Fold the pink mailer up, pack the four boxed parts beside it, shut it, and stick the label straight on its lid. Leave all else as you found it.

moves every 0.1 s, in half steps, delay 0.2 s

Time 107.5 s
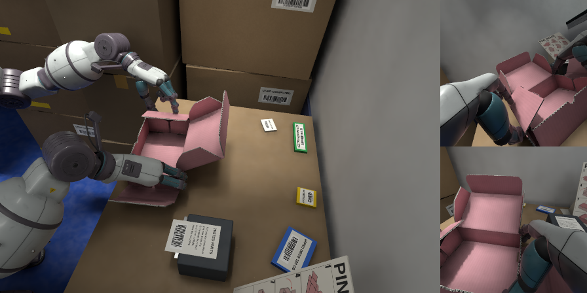C548 R461657360505587549598505480119t526461636i530642646m506639648e360657262 L461648418533589469415543531039t521483653i521402655m509445593e321662446

Le519520428
Le519516428
Le522512428
Le517508442
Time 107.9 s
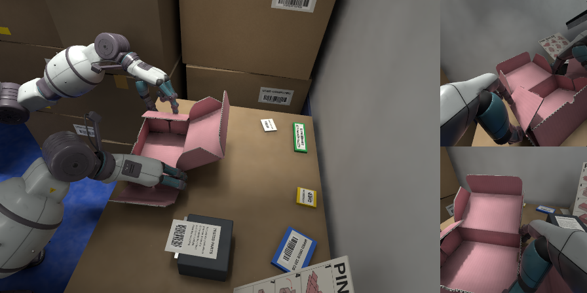C548 R461657360505587549598505480119t526461636i530642646m506639648e360657262 L461648418534589469415543531038t521482653i521402655m509445593e325666431

hold
hold
L505504486512524505500
L508504473526550510500t501498500i500502500e553456582
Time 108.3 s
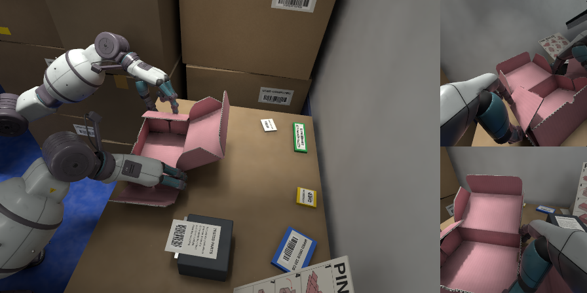C548 R461657360505587549598505480119t526461636i530642646m506639648e360657262 L461648418533589469415542531038t521482654i521402655m509445593e327667424

L514508472536564519500t500495500i500506500e583430599
L514514475543566527500t500492500i501509500
L512518478548564530500t500501500i501511500
L509522481551558530500i501511500
